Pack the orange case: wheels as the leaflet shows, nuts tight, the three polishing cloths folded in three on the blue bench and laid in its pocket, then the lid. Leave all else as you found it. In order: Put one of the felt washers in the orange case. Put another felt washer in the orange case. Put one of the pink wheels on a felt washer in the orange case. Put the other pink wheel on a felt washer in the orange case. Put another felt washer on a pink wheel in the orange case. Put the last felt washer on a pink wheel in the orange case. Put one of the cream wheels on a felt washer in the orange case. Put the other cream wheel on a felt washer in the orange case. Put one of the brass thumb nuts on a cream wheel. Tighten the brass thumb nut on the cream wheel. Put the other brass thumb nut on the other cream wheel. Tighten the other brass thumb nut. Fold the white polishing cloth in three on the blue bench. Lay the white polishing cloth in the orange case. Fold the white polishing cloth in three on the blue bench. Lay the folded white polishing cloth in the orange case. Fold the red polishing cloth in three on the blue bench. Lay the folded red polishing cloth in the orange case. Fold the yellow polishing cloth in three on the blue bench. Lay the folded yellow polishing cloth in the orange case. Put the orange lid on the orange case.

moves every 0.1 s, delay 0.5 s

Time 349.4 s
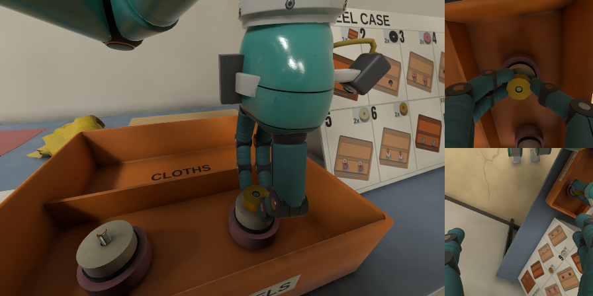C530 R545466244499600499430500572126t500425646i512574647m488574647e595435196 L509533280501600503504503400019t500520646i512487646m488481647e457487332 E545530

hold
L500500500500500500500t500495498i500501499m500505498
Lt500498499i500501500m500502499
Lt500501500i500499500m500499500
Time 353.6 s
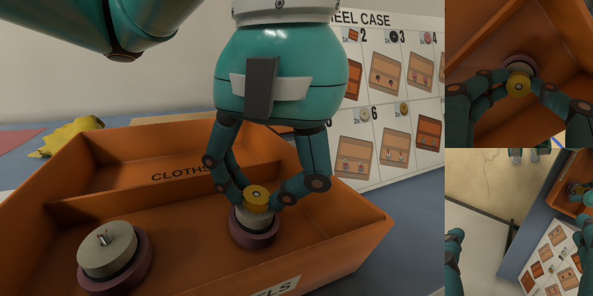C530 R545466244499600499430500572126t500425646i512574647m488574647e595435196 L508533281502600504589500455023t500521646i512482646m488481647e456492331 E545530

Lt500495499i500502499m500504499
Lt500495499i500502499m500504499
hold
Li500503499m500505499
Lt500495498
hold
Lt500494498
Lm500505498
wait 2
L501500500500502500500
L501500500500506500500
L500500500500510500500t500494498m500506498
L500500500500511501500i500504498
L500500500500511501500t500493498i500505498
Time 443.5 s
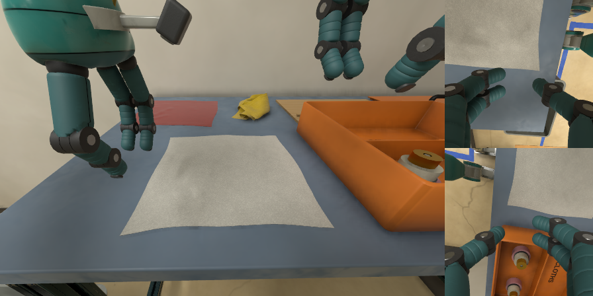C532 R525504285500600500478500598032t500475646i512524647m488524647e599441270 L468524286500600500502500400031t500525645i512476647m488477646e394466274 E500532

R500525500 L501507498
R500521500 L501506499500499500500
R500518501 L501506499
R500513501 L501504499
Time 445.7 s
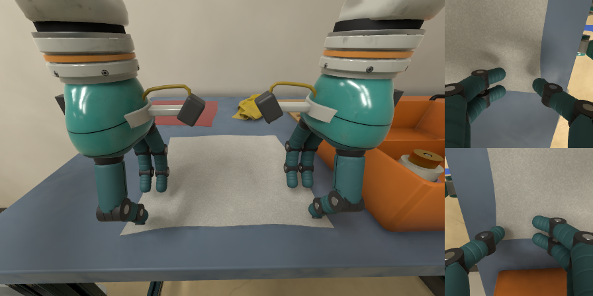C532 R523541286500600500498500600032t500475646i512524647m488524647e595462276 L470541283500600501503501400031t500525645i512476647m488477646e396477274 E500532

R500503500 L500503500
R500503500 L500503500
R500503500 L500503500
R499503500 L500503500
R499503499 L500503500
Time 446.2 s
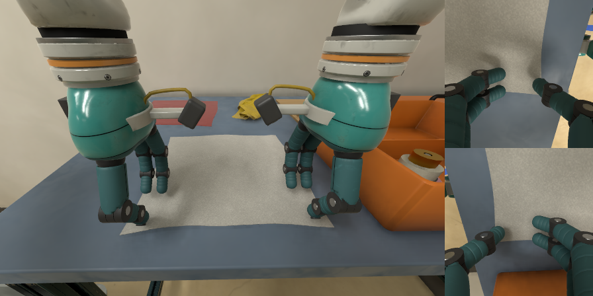C532 R523541286500600500498500600032t500475646i512524647m488524647e595462276 L470541284500600500503500400031t500525645i512476647m488477646e396477274 E500532

R500503500 L500502500
R500503500 L500502500
R500503500 L500503501
R500503500 L500504501
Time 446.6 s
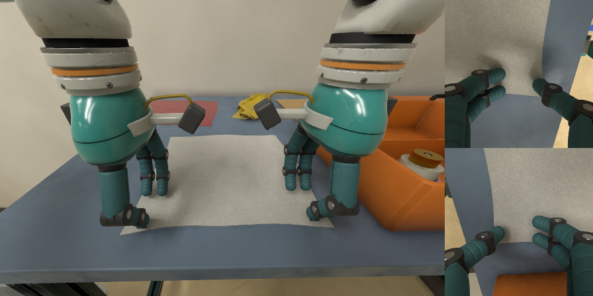C532 R523543286500600500498500600032t500475646i512524647m488524647e595462276 L470543284500600500503500400031t500525645i512476647m488477646e396478274 E500532

R500500500 L500500500
hold
hold
hold
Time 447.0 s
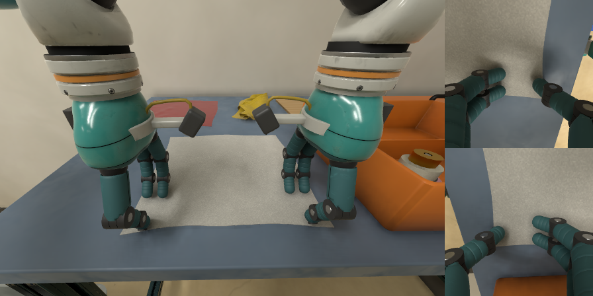C532 R523544286500600500498500600032t500475646i512524647m488524647e594463276 L470544284500600500503500400031t500525645i512476647m488477646e396478274 E500532

hold
hold
hold
R501501500 L500501500
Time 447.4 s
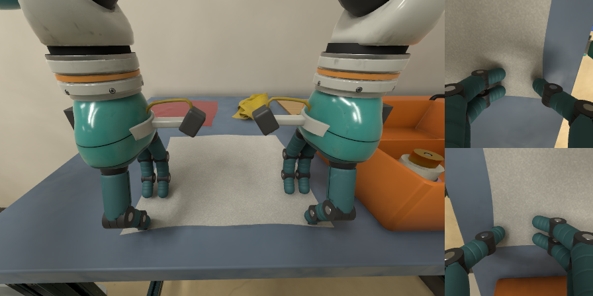C532 R523544286500600500497500600032t500475646i512524647m488524647e594463276 L470544284500600500503500400031t500525645i512476647m488477646e396479274 E500532

R501502500 L500502500
R500503500
L500503500
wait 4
L500502501t500501501
hold
hold
L500502500500500500500
R500502501499500500500 L500502500499500500500
Ri500501499m500501499 L500502501498500500500
R500502500499500500500 L500502500498500500500
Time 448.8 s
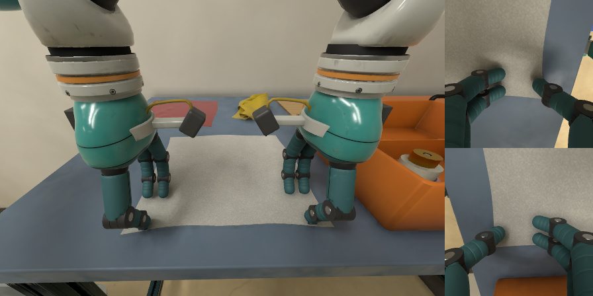C532 R523544286500600500497500600032t500475645i512524647m488524647e594464276 L470544284500600500503500400031t500525645i512476647m488477646e396479274 E500532

Rm500501500
R500502500 L500503500
R500503500t500501500m500501501 Lm500499501
Rt500504499i500498500m500498500 Li500499500
Rt500508498i500495499m500496499
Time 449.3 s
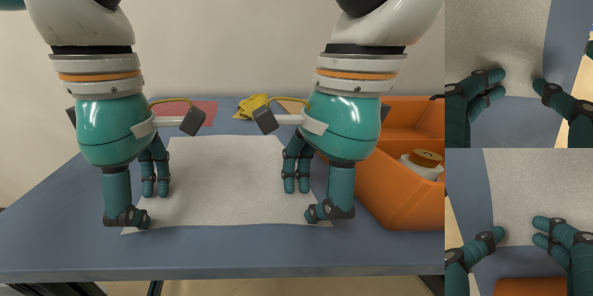C532 R523544286500600499497501600032t500475645i512524646m488524646e594464276 L470544284500600498503498400031t500525646i512477647m488477646e396479274 E500532

hold
Rt500504499i500497500
Rt500501500 Lm500498501
Rt500501500i500498500m500498500 Lt500494500i500504501m500504501
Rt500503500i500497500m500497500 Li500504500
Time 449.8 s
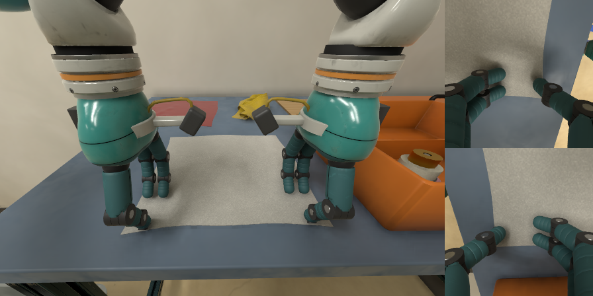C532 R523544286500600499497501600030t500477645i512524646m488523646e594464276 L470544284501600498503498400031t500525646i512476646m488477646e396479274 E500532

R500503499 Lt500494499i500505500m500505500
Rt500503499i500497500m500497500 Lt500494500i500505500m500505500
Rt500503499i500497500m500497500 L500502499t500494500i500505500m500505500
Li500505500m500504500
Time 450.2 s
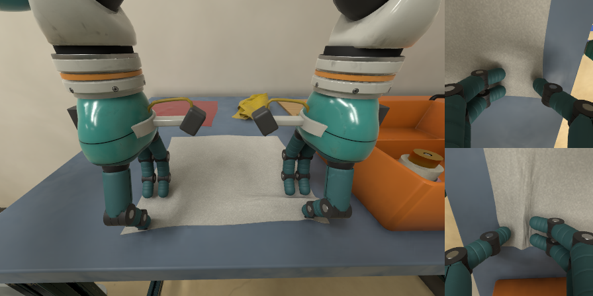C532 R523544286500600499497501600021t500482644i512520645m488520645e594464276 L470544284500600498503498400031t500525646i512476646m488477646e396479274 E500532

Rt500502500i500498500 L500503500t500495500i500505500m500505500
R501503499t500502500m500499500 Lt500495500i500505500m500504500
Ri500499500 Lt500495500i500505500m500504500
Ri500499500m500499500 Lt500495500i500505500m500504500
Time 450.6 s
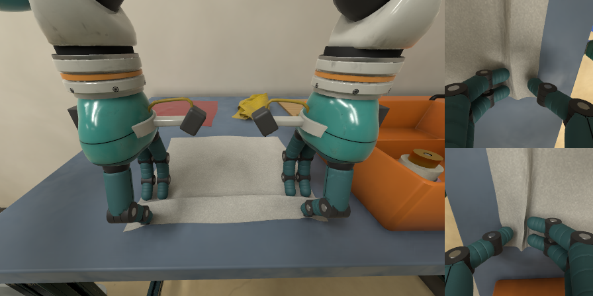C532 R523545286500600499497501600015t500485643i512517645m488517645e594464276 L470544284500600498503498400018t500518646i512482646m488482646e396479274 E500532

Rt500501500 Lt500495500i500505500m500504500
Ri500499501m500499501 L499503500t500495500i500505500m500504500
R500503500m500499501 Lt500495500i500505500m500504500
Ri500499501m500499501 Lt500500499i500505500m500505500
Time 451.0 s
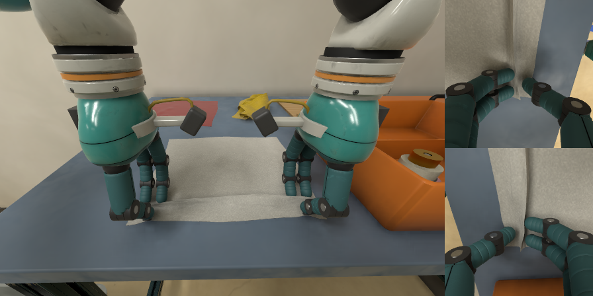C532 R523545286500600499497501600010t500488643i512515644m488515644e594464276 L470544284501600498503498400005t500511645i512488646m488488646e396479274 E500532

Rt500501500i500499500m500499500 L499503500i500506500m500505500
Rt500502500 Lt500500499i500502499m500506499
Lm500506499
Li500502499m500501499
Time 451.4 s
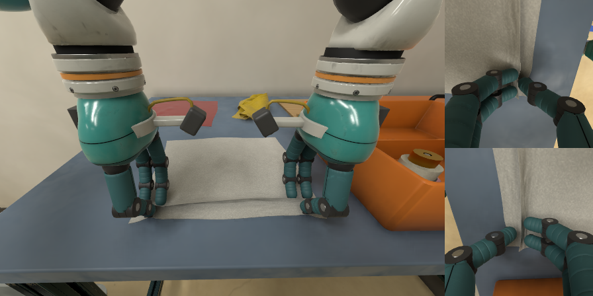C532 R523545286500600499497501600008t500489643i512513644m488513644e594464276 L470544284501600498503498400000t500508646i512491647m488491647e396479274 E500532

Ri500499501m500499501 Lt500495498i500506498m500503498
Lt500492496i500508497m500505497
Lt500491496i500508497m500506497
Rt500502500i500499500m500499500
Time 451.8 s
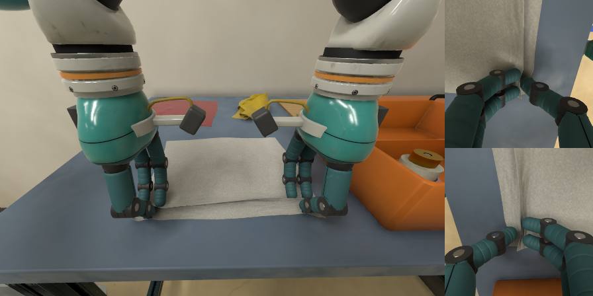C532 R523545286500600499497501600005t500490642i512512644m488512644e594464276 L470544284501600498503498400000t500510646i512493647m488495647e396479274 E500532

Lt500492497
Ri500499500
R501503499
Rm500499500
Rt500501500 L500503500
hold
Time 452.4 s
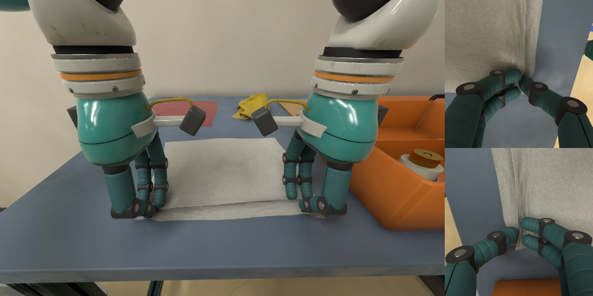C532 R523545286500600499497501600003t500491643i512511644m488510644e594464276 L470544284501600498503498400000t500509645i512495646m488495646e396479274 E500532

Ri500499500 L499503500
Rt500501500
hold
hold
hold
R501504500t500501500
hold
R501503500
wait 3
Rm500499501
hold
hold
Rt500502500i500498500m500499500
hold
Rt500508496i500493498m500495498 Lt500486493i500511495m500511495
Rt500515492i500487495m500489495 Lt500479488i500517491m500516492
Rt500516492i500487495m500488495 Lt500478487i500518491m500517491
Rt500515492i500488495
Rt500515492m500488495 L499503499t500479488
Ri500488495
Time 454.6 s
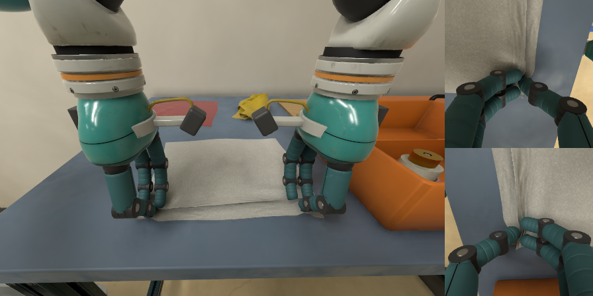C532 R523545286500600499497501600000t500492643i512510645m488509644e594464276 L470544284501600498503498400000t500509645i512495646m488495646e396479274 E500532

R501501500 L499502500
R501498501 L499499501
R501494503t500515492 L498495502
R501491504m500488495 L498491504
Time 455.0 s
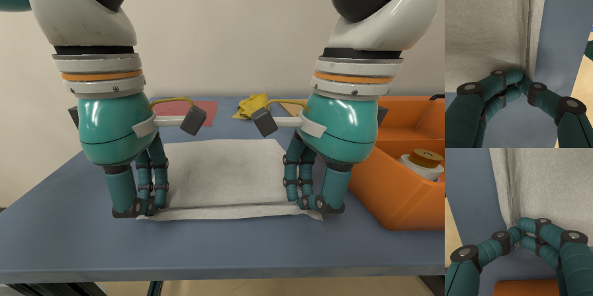C532 R523545286500600499497501600000t500495642i512507644m488507644e594464276 L470544284501600498503498400000t500507645i512496646m488496646e396479274 E500532

R501490506 L499490506
R501489507i500488495m500487495 L499490507
R501489508t500516491 L498489508
R501490509 L498489509
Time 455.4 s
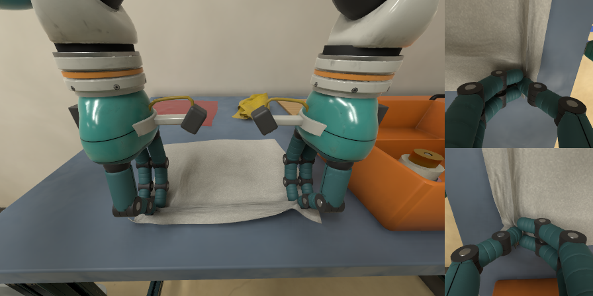C532 R523544286500600499497501600000t500495642i512506644m488507644e594464276 L470543284501600497503497400000t500507645i512497646m488496646e396479274 E500532

R501491509i500488494m500487494 L498491509
R501492509 L498493509
R501495507 L498495507
hold
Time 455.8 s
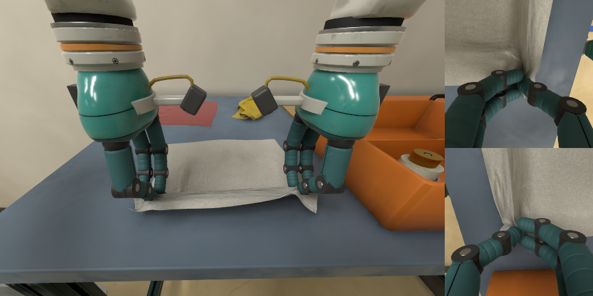C532 R523539289500600499497501600000t500495643i512506644m488507644e594461276 L470539287501600498503498400000t500507645i512497646m488496646e397476275 E500532

hold
hold
R501500501
R500500504 L498501504
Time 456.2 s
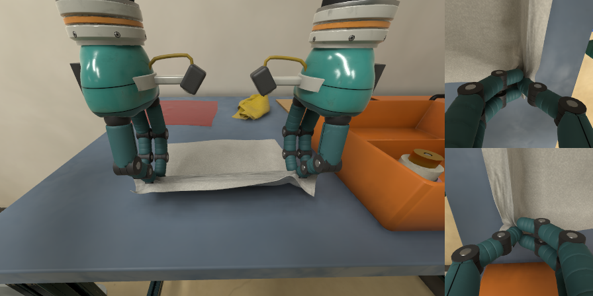C532 R523536293500600499497501600000t500495643i512506644m488507645e594459276 L470535291501600498503498400000t500507645i512497646m488496646e397473275 E500532

R500500508 L498501508
R500502510 L499503510
R501505511 L499505511
R501507511 L499508511
R500508512 L499509511
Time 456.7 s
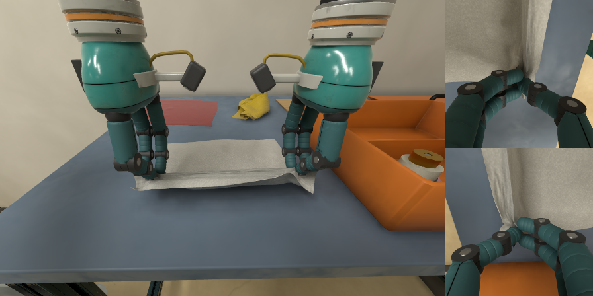C532 R523535294500600499497501600000t500495643i512506644m488507645e594459277 L470534291501600498503498400000t500507645i512497646m488496646e397473275 E500532

R500509511 L498510510
R500509509 L498510509
R501508507 L499509507
R501507505 L499508505
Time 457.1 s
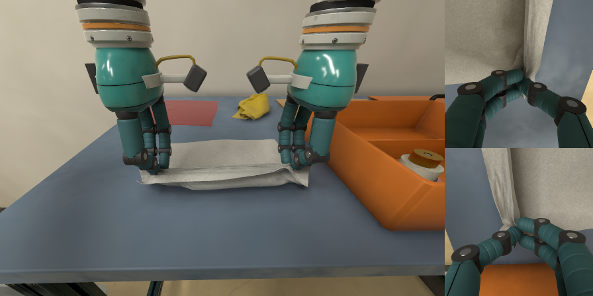C532 R522537298500600499497501600000t500495643i512506644m488507645e592461277 L470536296501600498503498400000t500507645i512497646m488496646e398474276 E500532

R501505503 L499506503
R500504501
hold
L499501500
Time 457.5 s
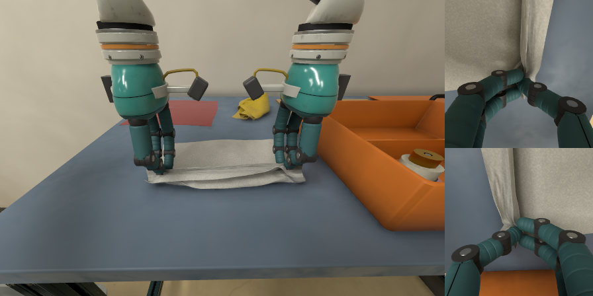C532 R522540302500600499497501600000t500495643i512506644m488507645e591462278 L470540300501600498503498400000t500507645i512497646m488496646e399475276 E500532

hold
hold
Lm500516492
Rt500508495i500495497m500494497 Lt500488493i500508495m500508495
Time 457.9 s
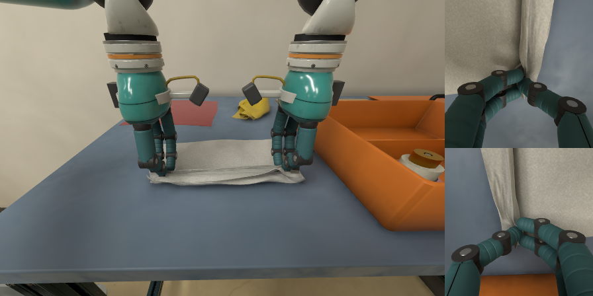C532 R522542303500600499497501600000t500495643i512506644m488507645e590464279 L470541301501600498503498400000t500507645i512497646m488496646e400476276 E500532

Rt500492501i500508501m500507501 Lt500505499i500492500m500492500
Rt500481503i500517502m500516502 Lt500516501i500480501m500481501
Rt500479503i500519502m500518502 Lt500519501i500478501m500479501
Lm500485501
Rt500494501i500506501m500506501 Lt500506500i500493500
Rt500499500m500502500 Lm500498500
R500500501
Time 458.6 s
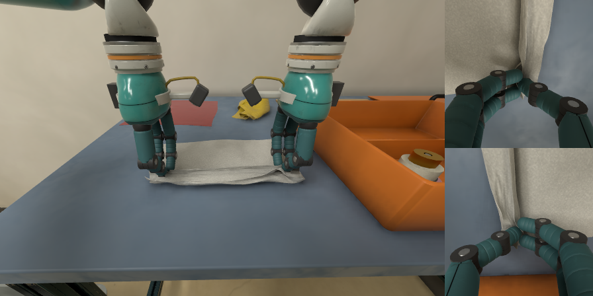C532 R522542303500600499497501600000t500493643i512509644m488509645e590464279 L470542301500600498503498400000t500509644i512494645m488494645e400477276 E500532

R500499502i500499500 L500500502
R500499503 L500499503
R500499504 L500499504
R500499504 L500499504
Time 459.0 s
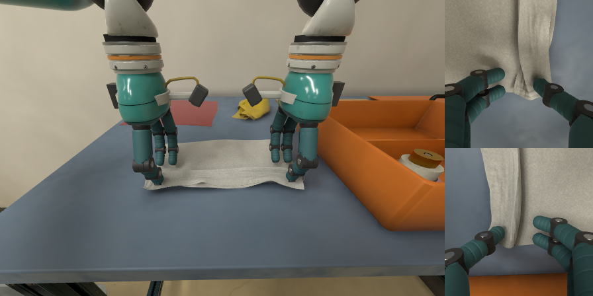C532 R522542303500600499498501600033t500475646i512525647m488524647e590464279 L470542301500600498503498400033t500526645i512476646m488476646e400477276 E500532

R499499504 L500499505
R499499505 L500499506
R500498506 L500499506
R500498507 L500499506
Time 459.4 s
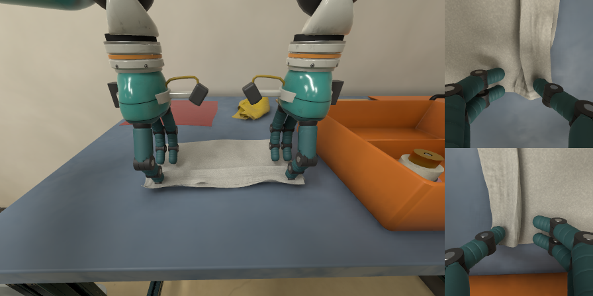C532 R522542304500600499498501600032t500475645i512524647m488524647e590464279 L470541302500600498503498400033t500525645i512476646m488476646e400476276 E500532

R500499508 L499499508
R500499510e495497502 L499499510
R499499511 L500498511
R499499512 L500498512
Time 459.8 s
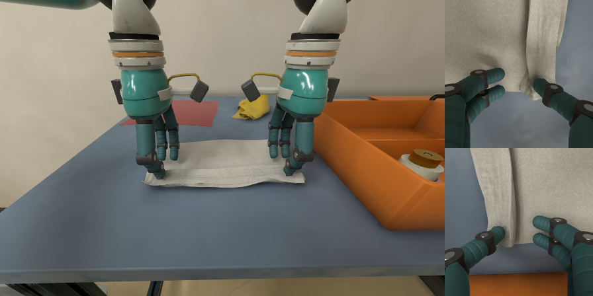C532 R522541306500600499497501600032t500475645i512524647m488524647e589464279 L470541304500600498503498400033t500525645i512476646m488476646e401476277 E500532

R500500512 L499499512
R500499513 L499499513
R499498513 L500499514
R499498513 L500499513499500500500
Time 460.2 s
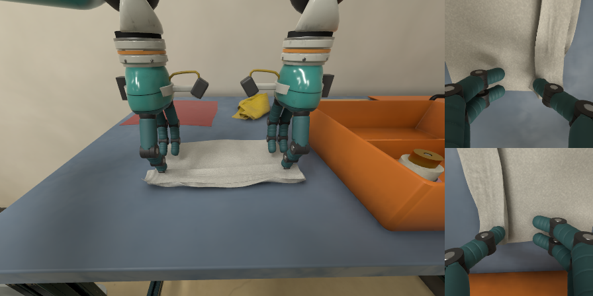C532 R522541311500600499497501600032t500475645i512524647m488524647e587463280 L469540309500600498503498400033t500525645i512476646m488476646e402476278 E500532

R500498514 L499499513
R500498514 L499498513
R499497512 L499497512
R499495510 L500496510
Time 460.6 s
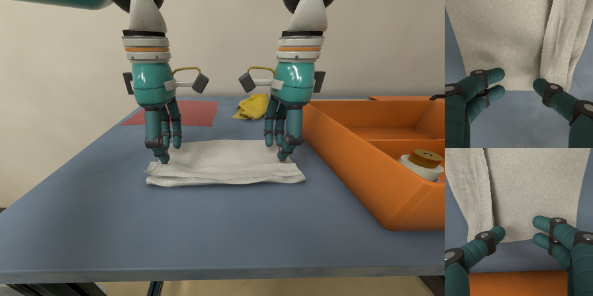C532 R522541316500600499498501600032t500475645i512524647m488524647e585464281 L469540314500600498503498400033t500525645i512476646m488476646e404475278 E500532

R500494508 L500494508
R500494506 L500493506
R500494504 L500494504
R500495503 L500495503
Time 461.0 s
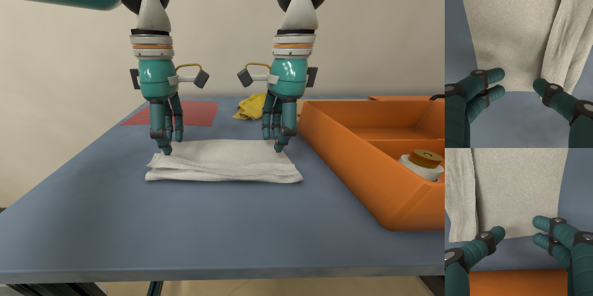C532 R521540323500600499497501600032t500475645i512524647m488524647e582464282 L469539320500600497503497400033t500525645i512476646m488476646e407475280 E500532

R500497501
L500499500
hold
hold
